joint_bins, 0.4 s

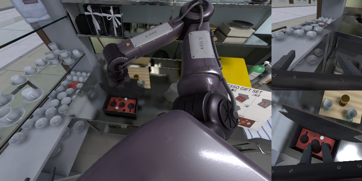R joints 123 48 -122 127 -76 -12 9, 461 -231 1137, 38 -18 -91, -41 -91 0, 22. L joints -40 57 -13 94 21 25 -135, 407 373 909, 90 -33 -29, -35 -94 -4, 110. Torso joints 873. Base. Head -42 52. Camera 109 -49 1577, 46 -41 -79, -67 -74 0

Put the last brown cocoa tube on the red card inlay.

82 83 112 114 138 93 201 31 128 128 128 128 128 128 128 255 128 128 128 128 128 128
